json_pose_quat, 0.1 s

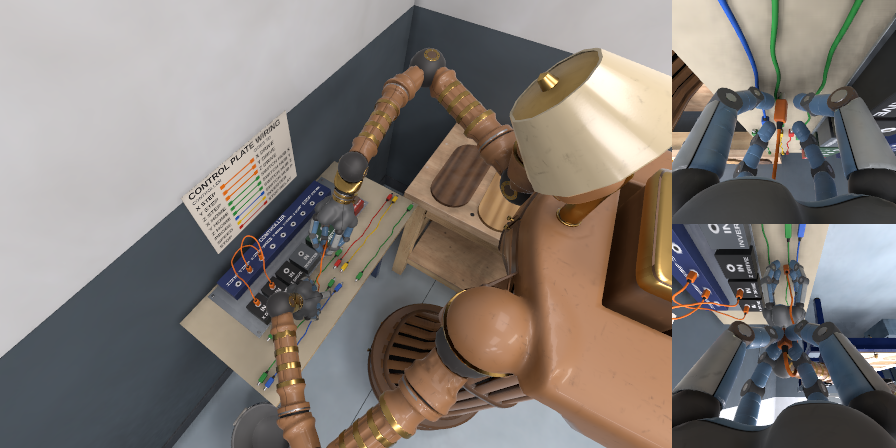R 520 104 303, 5 50 -87, -65 68 35, 9, tips 0 -14 178, 15 0 178, 0 15 178, -13 0 178. L 526 180 39, -5 -50 -87, 76 55 -35, 43, tips 0 31 179, 31 0 178, 0 -31 179, -31 1 178. Base. Camera 230 510 1221, 28 -46 -84, -86 -50 -1
{"right": {"position": [0.520, 0.104, 0.303], "rotation": [0.113, -0.328, 0.908, 0.233], "gripper": 0.009, "thumb": [0.000, -0.014, 0.178], "index": [0.015, 0.000, 0.178], "middle": [0.000, 0.015, 0.178], "ring": [-0.013, 0.000, 0.178]}, "left": {"position": [0.526, 0.180, 0.039], "rotation": [0.088, 0.409, 0.875, -0.243], "gripper": 0.043, "thumb": [0.000, 0.031, 0.179], "index": [0.031, 0.000, 0.178], "middle": [0.000, -0.031, 0.179], "ring": [-0.031, 0.001, 0.178]}, "base": [0.000, 0.000, 0.000]}

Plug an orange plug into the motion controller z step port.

{"right": {"gripper": 0.000, "thumb": [0.000, 0.015, 0.156], "index": [-0.027, 0.000, 0.143], "middle": [0.000, -0.026, 0.144], "ring": [0.028, 0.000, 0.143]}, "left": {"position": [0.525, 0.181, 0.039], "rotation": [0.073, 0.449, 0.860, -0.231], "thumb": [0.000, 0.032, 0.179], "index": [0.031, -0.001, 0.178], "ring": [-0.031, 0.000, 0.178]}}
